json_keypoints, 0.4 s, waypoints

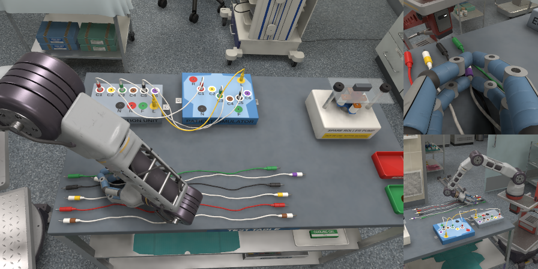R 627 -194 27, -65 66 -37, 71 70 0, 0, tips 18 -3 147, 18 8 148, -18 8 147, -18 -9 147. Base. Camera 705 -570 767, 25 49 -84, 93 -35 8
{"arm": {"points": [704.8, -274.0, 71.1, 619.4, -201.4, 27.1, 633.7, -187.4, 27.1], "thumb": [18.4, -3.0, 147.4], "index": [18.4, 7.6, 147.8], "middle": [-18.4, 7.8, 146.6], "ring": [-18.4, -8.6, 147.2]}, "base": [0.0, 0.0, 0.000]}

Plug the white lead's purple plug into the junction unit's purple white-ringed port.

{"arm": {"points": [704.5, -273.8, 88.3, 619.2, -201.2, 44.1, 633.4, -187.2, 44.1], "thumb": [18.4, 5.0, 143.4], "index": [18.4, -5.4, 141.8], "middle": [-18.4, -2.2, 142.6], "ring": [-18.4, 2.6, 142.2]}}
